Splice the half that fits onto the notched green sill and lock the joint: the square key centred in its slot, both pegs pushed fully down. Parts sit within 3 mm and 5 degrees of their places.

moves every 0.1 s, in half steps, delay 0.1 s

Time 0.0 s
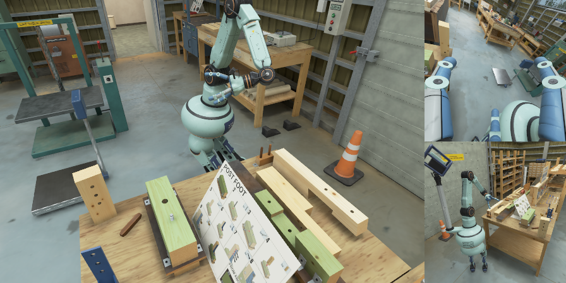C536 R497619514404527501503509600142t500418647i571541647m429541647e529540566

hold
B501502500
B505506500
B510511500
B514517500
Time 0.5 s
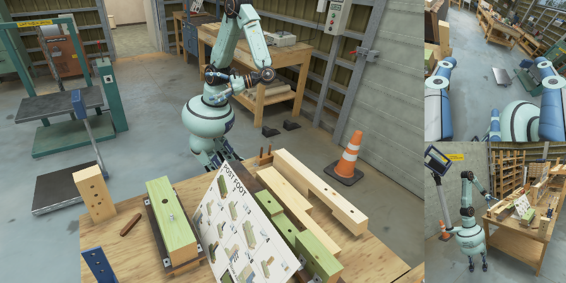C536 R498619515404527501503509600142t500418647i571541647m429541647e530540567

B518523499
B522527499
B525531499
B527533500
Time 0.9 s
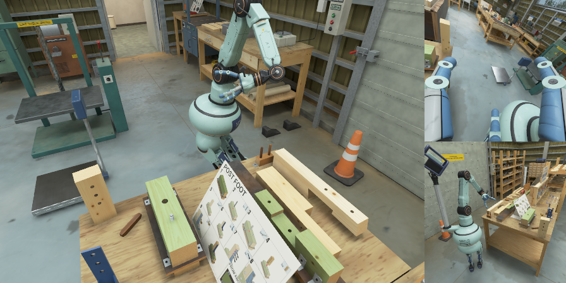C536 R510619521404527501503509600142t500418647i571541647m429541647e541540572

B528535500
B529535499
B529535499
B528534499
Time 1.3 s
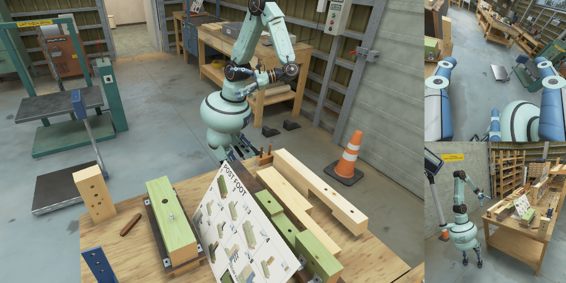C536 R528619529404527501504509600142t500418647i571541647m429541647e559540580

B525531499
B523528500
B519524500
B516520500
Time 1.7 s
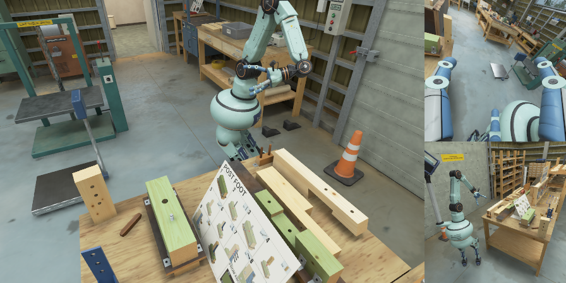C536 R544619536404527501504509600142t500418647i571541647m429541647e575540587

B511514499
B507508500
B503503499
B503502495
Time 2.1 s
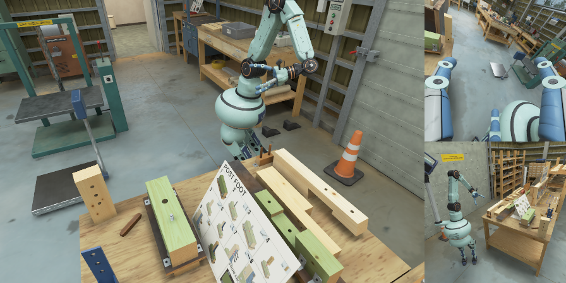C536 R550619538404527501504509600142t500418647i571541647m429541647e583540590

B505504488
B510508481
B515511474
B519514466
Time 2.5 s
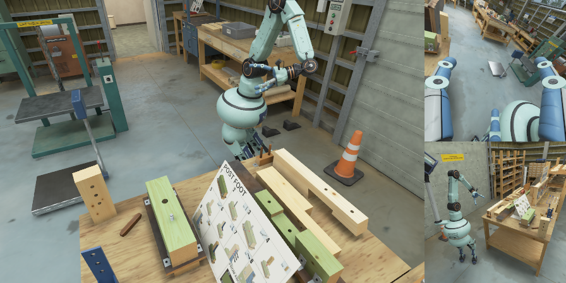C536 R550619540404527506508509599142t500418647i571541647m429541647e585540590

B522516459
B525518454
B529520448
B532522442
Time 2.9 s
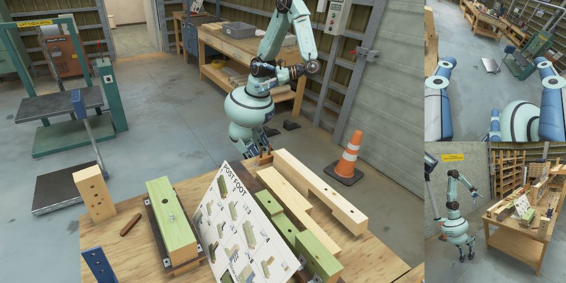C536 R554619544405527518521509597142t500418647i571541647m429541647e594540589

B535524436
B538526432
B540527429
B542528424
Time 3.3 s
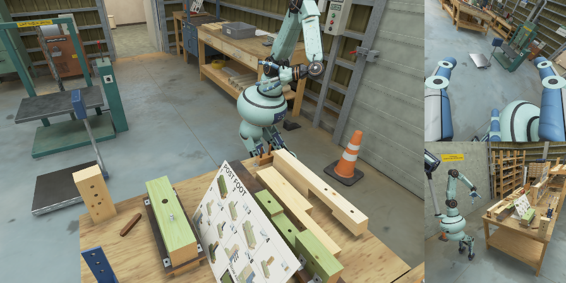C536 R560619549411527536540509591142t500418647i571541647m429541647e608540586

B543528422
B545530419
B546530418
B547531416
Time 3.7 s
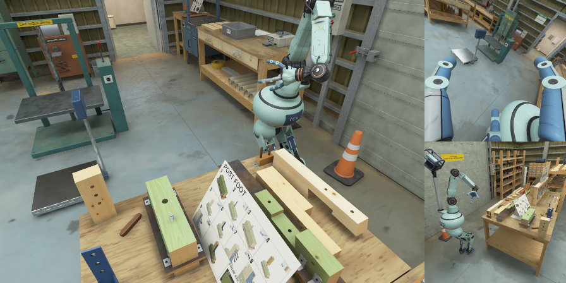C536 R569619554422527556560509579142t500418647i571541647m429541647e623540579

B547530417
B547531416
B546530417
B545530419
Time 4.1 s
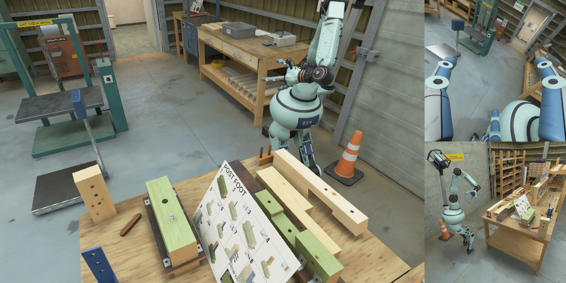C536 R579619556439527574578509561142t500418647i571541647m429541647e638540566

B543529422
B541528425
B539526429
B537525433
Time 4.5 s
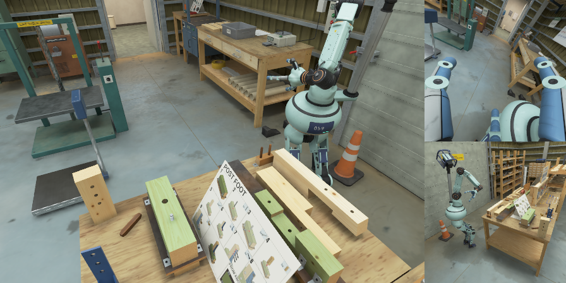C536 R588619556458527587591509541142t500418647i571541647m429541647e648540552

B534523438
B532522442
B529520448
B525518454
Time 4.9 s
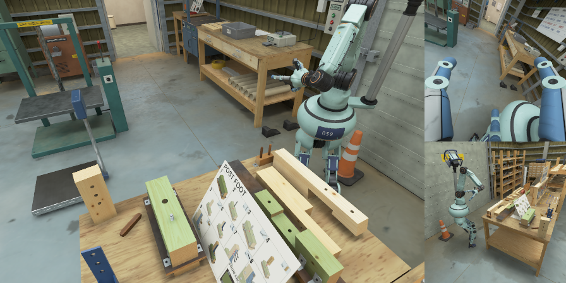C536 R596619555475527593597509524142t500418647i571541647m429541647e654540539

B521515461
B517512468
B514510474
B510508481
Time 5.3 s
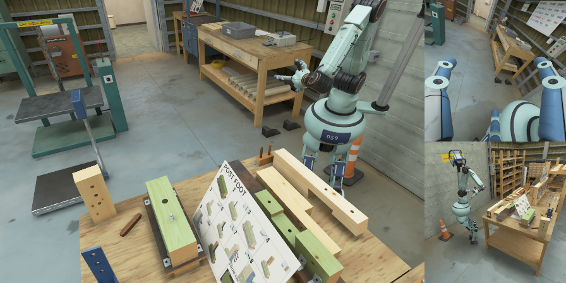C536 R600619553485527595599509513142t500418647i571541647m429541647e656540530

B506505489
B502502495
B502502494
B505506485
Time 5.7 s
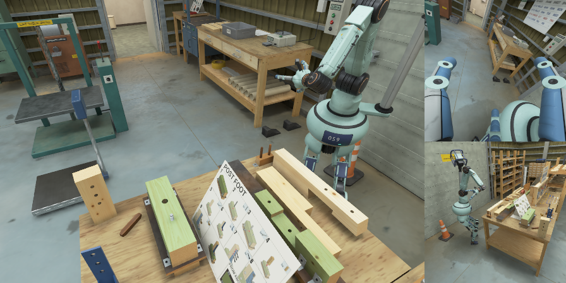C536 R601619553488527596599509510142t500418647i571541647m429541647e657540527

B509511473
B512516462
B515519452
B518522444
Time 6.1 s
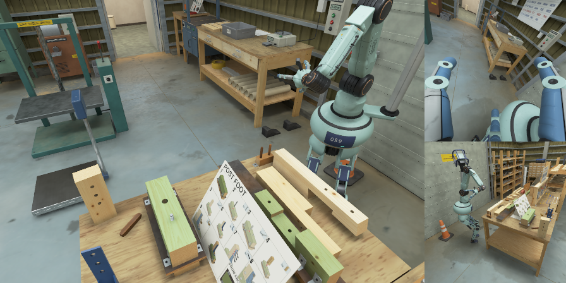C536 R605619554497527596600509501142t500418647i571541647m429541647e658540524

B521525436
B523527431
B524529426
B525529424
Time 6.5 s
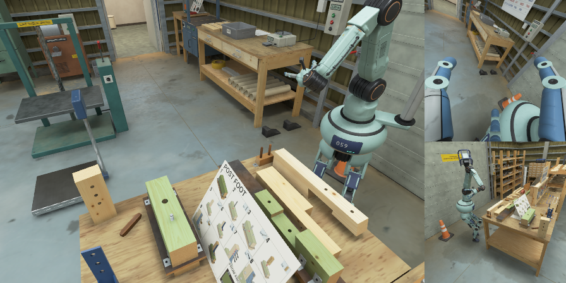C536 R615619555516527595598509481142t500418647i571541647m429541647e661540515

B526530421
B526530421
B525529424
B524528426
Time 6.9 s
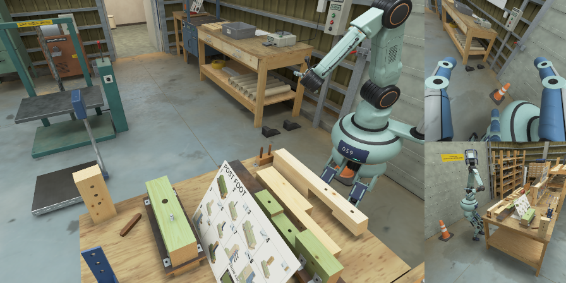C536 R627619553538527588590509458142t500418647i571541647m429541647e662540504

B522527432
B520525438
B518522444
B515518453
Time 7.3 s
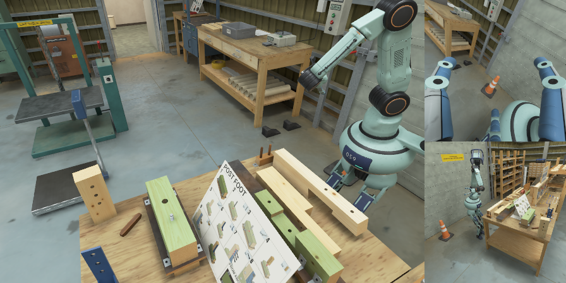C536 R636619549555527579580509441142t500418647i571541647m429541647e660540494

B512514463
B509511472
B505507483
hold
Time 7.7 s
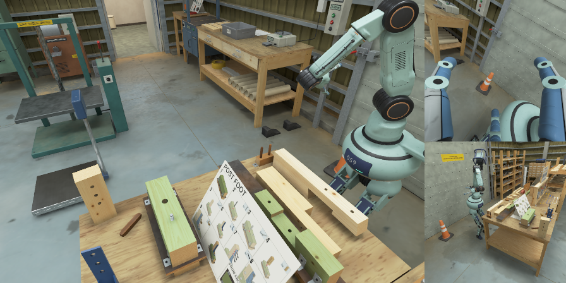C536 R640619547563527573573509433142t500418647i571541647m429541647e659540489

hold
hold
hold
hold
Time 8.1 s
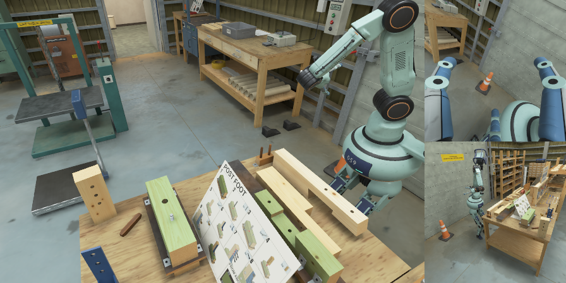C536 R640619547564527572573509432142t500418647i571541647m429541647e659540489

hold
hold
R493512491500500511500t500507500i494497500m506497500
R485526477502502524500t500512500i490494500m510494500
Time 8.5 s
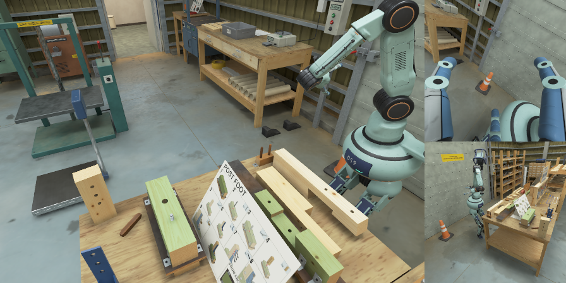C536 R640620547563528572573509432142t500418647i571541647m429541647e659540489

R476540461503506537500t500511500i490494500m510494500
R467552450503508548500t500504501i493496502m507496502
R463558439503512555500t500498500i498499500m502499500
R463560433500516558500t500499499i500500499m500500499
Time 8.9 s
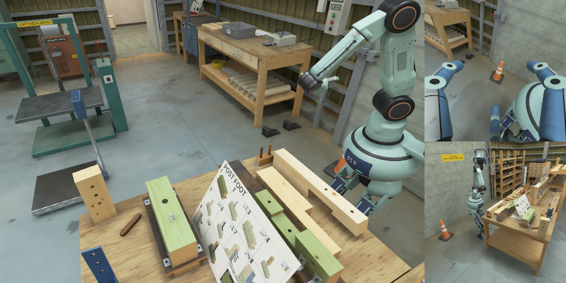C536 R634630538556543571563533430123t500429647i560534648m440534648e658540487

R464556429498520557500t500501499
R463552427497522554500t500505500i496497500m504497500
R465550423494524551500t500515501i481489501m518489501
R468548420492526550500t500501500i501501500m499501500
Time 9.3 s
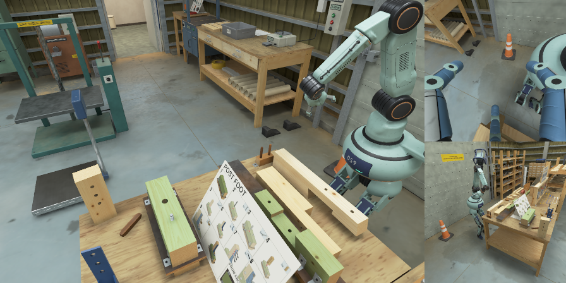C536 R626642522544564563534554423119t500431647i558533647m442533647e658540484

R470542419491530548500
R471538417488532545500
R472538413487534542500
R473536411485534539500
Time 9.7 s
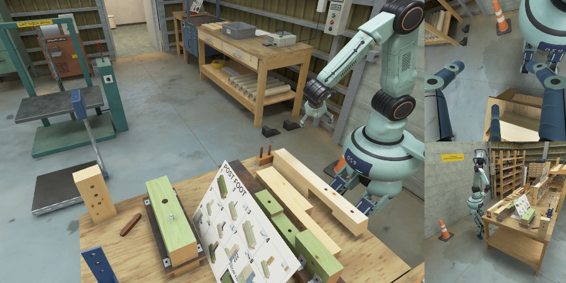C536 R619652503531580551496554416121t500432647i559534647m441534647e659540482

R476532410484536537500
R478528409485538535500
R478526409482540532500
R480526405480542531500
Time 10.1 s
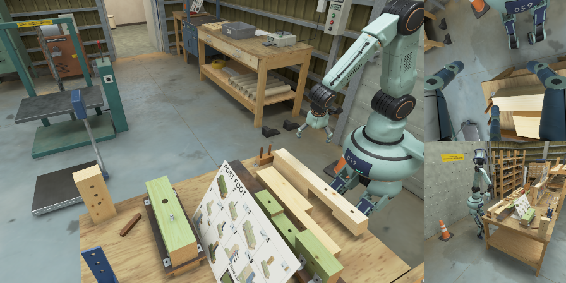C536 R613659483520591535460541418122t500431647i560535647m440535647e659541479

R483524406479542528500
R485522407478544526500
R487524403476546523500
R490526407478544520500
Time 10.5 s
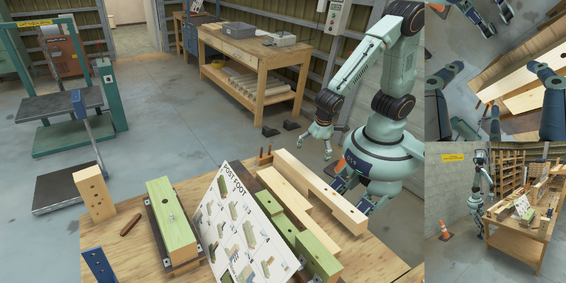C536 R609665462509598517428518433122t500431647i560535647m440535647e658541476

R493532416479540516500
R495536432481534512500
R498536459486522508500
R499530480492512504500
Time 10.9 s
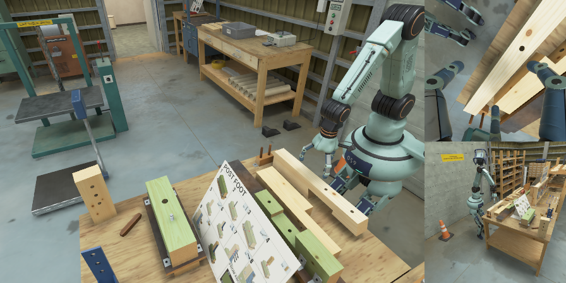C536 R607672445501600503411502454122t500431647i560535647m440535647e655543472

R500518494
hold
R500500500497500501500
R500500500
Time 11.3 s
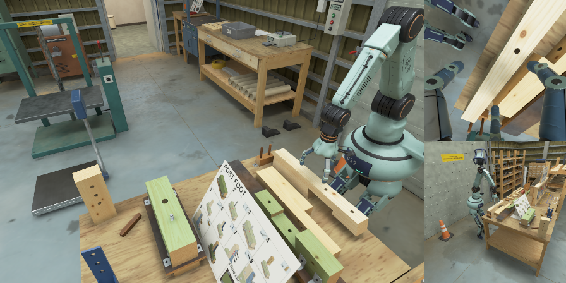C536 R607675443500600501410500457122t500431647i560535647m440535647e653545470

hold
hold
R488510510
R474520518
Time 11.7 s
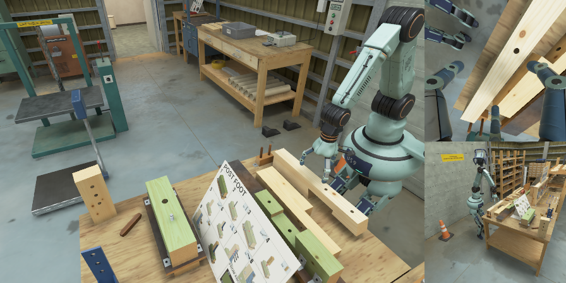C536 R607675443500600500410500457122t500431647i560535647m440535647e653544471

R465532521
R464544523500502500500
R477552517
R488552508
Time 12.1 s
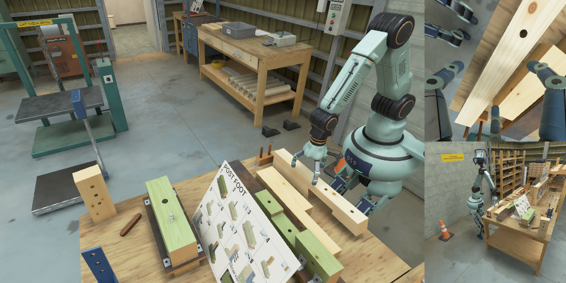C536 R600683448500600500409500458122t500431647i560535647m440535647e645549469

R497548503
R499538502
R500520500
R500506500
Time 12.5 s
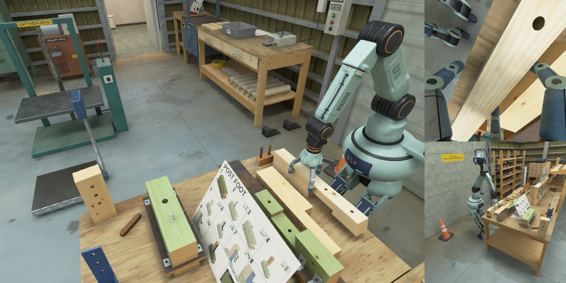C536 R599692449500600500409500458122t500431647i560535647m440535647e638555467

hold
Rt500505500i496498500m504498500
hold
Ri496498500m504498500
Rt500502500i496497500m504497500
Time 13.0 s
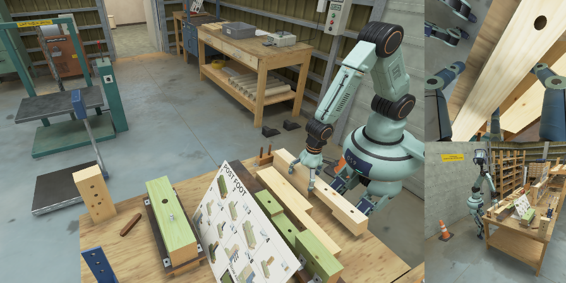C536 R599693449500600500409500458116t500435647i557533647m443533647e638555467

Ri496497500m504497500
Rt500502500i496497500m504497500
Rt500503500i496498500m504498500
Rt500503500i496498500m504498500
Rt500503500i496498500m504498500
Rt500503500i496497500m504497500
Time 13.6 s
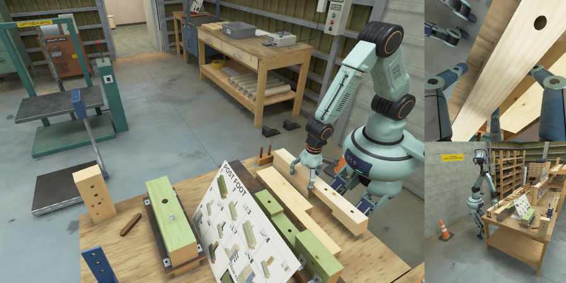C536 R599693449500600500409500458103t500439647i551529647m449529647e638555467

Rt500504500i496497500m504497500
Rt500504500i496497500m499500500
R502500501t500504500i496497500m499500500
Rt500503500i496497500
